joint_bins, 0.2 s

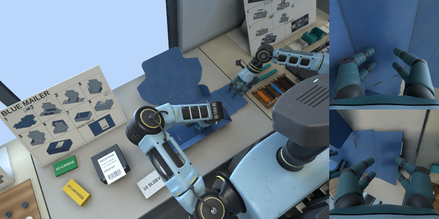R joints 70 72 -79 107 -74 68 -61, 442 -237 822, 0 47 -88, 0 -88 -47, 44, tips 18 -28 131, 19 32 131, -19 32 131, -19 -28 131. L joints 108 12 -120 116 -112 64 108, 420 1 809, 41 -2 -91, 91 -3 41, 39, tips 19 27 131, 19 -28 131, -19 -28 131, -19 28 131. Torso joints 603. Base. Camera 21 344 1752, 48 -22 -85, -51 -86 -6

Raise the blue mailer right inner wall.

135 123 133 134 128 135 142 69 128 128 128 128 127 127 128 127 128 128 128 128 128 128 128 128 128 128 128 146 128 128 128 128 128 128 128 128 128 128 128 128 128 128 128 128
